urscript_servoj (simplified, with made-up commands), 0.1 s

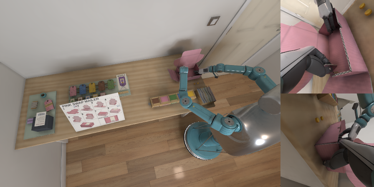R joints 93 16 -96 74 69 -32 -25, 661 19 16, 53 -4 -85, 14 99 4, 8, tips 12 41 124, 19 60 122, 4 67 124. L joints 79 31 -57 64 73 -58 -47, 709 209 38, 32 16 -93, -45 89 0, 0, tips 15 -39 123, 20 -50 125, 5 -53 125. Torso joints 208. Base. Camera 136 857 1151, 38 -15 -91, -32 -95 2
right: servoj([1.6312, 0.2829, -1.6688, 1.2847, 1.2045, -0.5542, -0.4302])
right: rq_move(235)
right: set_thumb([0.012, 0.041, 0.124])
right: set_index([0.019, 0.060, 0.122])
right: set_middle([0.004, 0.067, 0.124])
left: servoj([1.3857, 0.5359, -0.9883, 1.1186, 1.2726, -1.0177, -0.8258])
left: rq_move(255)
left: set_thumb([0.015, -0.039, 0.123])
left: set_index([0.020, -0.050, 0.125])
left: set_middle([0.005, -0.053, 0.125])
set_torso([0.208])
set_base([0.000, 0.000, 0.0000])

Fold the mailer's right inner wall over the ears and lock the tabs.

right: servoj([1.6096, 0.2629, -1.6865, 1.2399, 1.2226, -0.5545, -0.4613])
right: rq_move(255)
right: set_thumb([0.016, 0.048, 0.121])
right: set_index([0.020, 0.065, 0.125])
right: set_middle([0.004, 0.066, 0.124])
left: servoj([1.3758, 0.5376, -1.0081, 1.1655, 1.1743, -0.9895, -0.6708])
left: set_thumb([0.019, -0.068, 0.109])
left: set_index([0.019, -0.030, 0.114])
left: set_middle([0.005, -0.042, 0.119])
set_torso([0.207])
set_base([0.000, 0.000, 0.0001])
